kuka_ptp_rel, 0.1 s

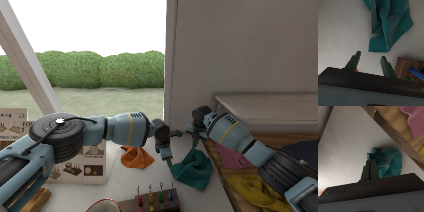R joints 92 22 -61 63 62 -98 70, 627 -208 89, 0 0 -100, -60 -80 0, 2. L joints 117 4 -113 71 107 -56 -22, 545 -51 74, 2 -24 -97, -99 -11 1, 58. Torso joints 429. Base. Head 0 29. Camera 193 0 576, 88 0 -48, 0 -100 0

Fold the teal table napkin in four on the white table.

R: PTP_REL {A1 0.37, A2 0.26, A3 -0.99, A4 -0.33, A5 0.80, A6 0.59, A7 0.54}
R: GRIP(0.0)
L: PTP_REL {A1 -0.17, A2 -0.08, A3 -0.03, A4 -0.16, A5 0.00, A6 0.04, A7 -0.08}
